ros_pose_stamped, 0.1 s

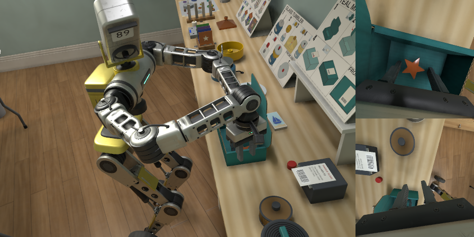R 516 -297 196, 0 0 -100, -78 -62 0, 34. L 493 -95 19, 6 -20 -98, -96 -29 0, 68. Base. Camera 548 -980 889, -26 75 -61, 97 22 -14
right_pose: {position: {x: 0.5156, y: -0.2973, z: 0.1957}, orientation: {x: 0.900, y: -0.436, z: 0.000, w: 0.001}}
right_gripper: {position: 0.0340}
left_pose: {position: {x: 0.4935, y: -0.0954, z: 0.0187}, orientation: {x: 0.800, y: -0.591, z: 0.085, w: 0.064}}
left_gripper: {position: 0.0677}
base: {forward: 0.0000, left: 0.0000, turn_left: 0.000}

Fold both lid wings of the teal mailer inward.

right_pose: {position: {x: 0.5157, y: -0.2972, z: 0.1957}, orientation: {x: 0.900, y: -0.436, z: 0.000, w: 0.001}}
left_pose: {position: {x: 0.4925, y: -0.0959, z: 0.0276}, orientation: {x: 0.800, y: -0.591, z: 0.085, w: 0.064}}
